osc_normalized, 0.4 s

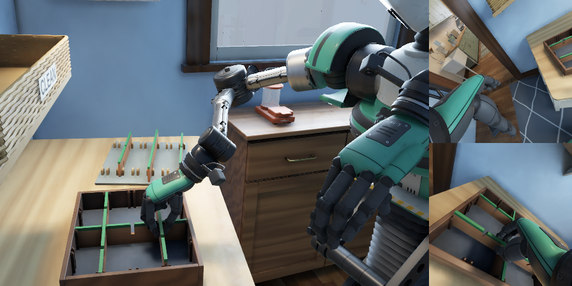R 521 -211 55, 9 -1 -100, 95 -30 8, 0, tips 14 39 124, 24 54 125, 4 54 125, -10 43 56, -22 41 51. L 422 189 292, 0 -1 -100, -100 0 0, 96, tips 15 12 123, 21 -106 124, 4 -106 125, -13 -107 122, -28 -104 102. Camera 800 483 569, -46 -80 -38, -87 49 4

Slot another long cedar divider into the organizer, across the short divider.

[0.000, 0.002, -0.062, 0.000, 0.000, 0.000, 1.00, 0.000, 0.000, 0.000, 0.000, 0.000, 0.000, 0.000, 0.000, 0.000, 0.000, 0.000, 0.000, 0.000, 0.000, 0.000, 0.000, 0.000, 0.000, 0.000, 0.000, 0.000, -1.00, 0.000, 0.000, 0.000, 0.000, 0.000, 0.000, 0.000, 0.000, 0.000, 0.000, 0.000, 0.000, 0.000, 0.000, 0.000]
